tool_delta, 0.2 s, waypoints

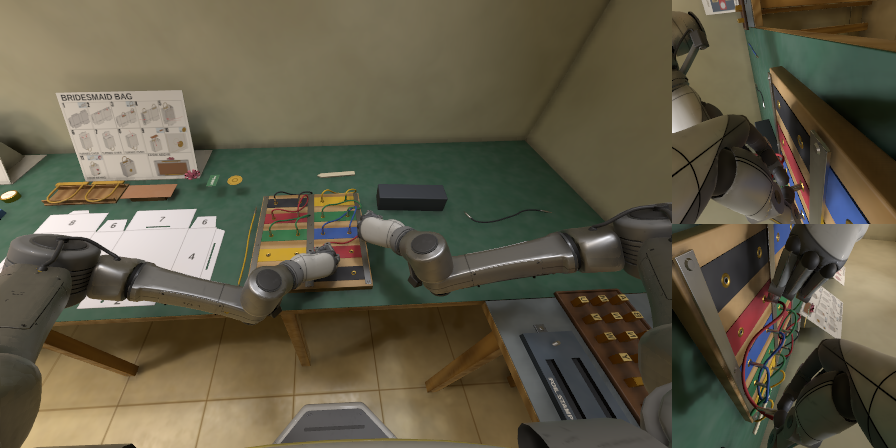R 108 531 471, 17 49 86, -98 0 20, 0, tips 18 42 122, 19 58 125, 7 48 68, -11 47 60. L -41 586 412, -3 49 87, -100 0 -3, 0, tips 18 -43 123, 19 -62 124, 7 -48 68, -11 -47 61. Base. Head -2 49. Camera 629, 0 75 66, 100 0 0

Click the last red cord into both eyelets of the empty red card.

R520525482500499499500t504510496i502492496m500500501r500500501 L489523489500500500508t499510500i499491500m500501506r500502506 B500500500
